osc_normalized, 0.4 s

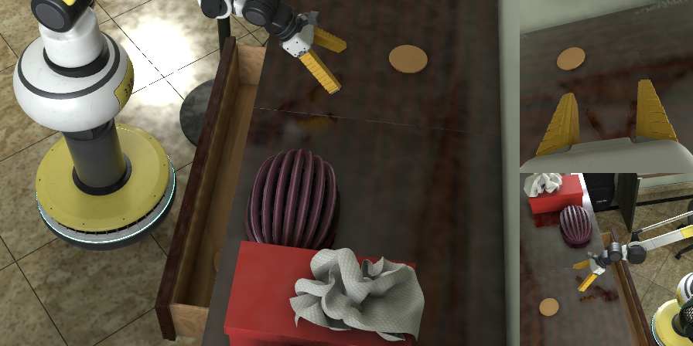R 760 -122 1002, 73 0 -68, 0 -100 0, 111. Camera 795 -1434 2367, -11 58 -81, 99 16 -1

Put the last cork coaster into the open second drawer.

[0.508, 0.318, -0.032, 0.006, -0.024, 0.126, -1.00]
